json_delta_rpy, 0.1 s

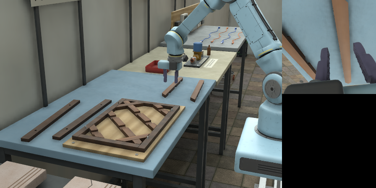R 520 -216 62, 0 -1 -100, 100 0 0, 40. Base. Camera 76 1297 530, 35 -88 -32, -93 -37 -1

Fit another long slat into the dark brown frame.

{"arm": {"position": {"x": 4.1, "y": -10.2, "z": -4.0}}}
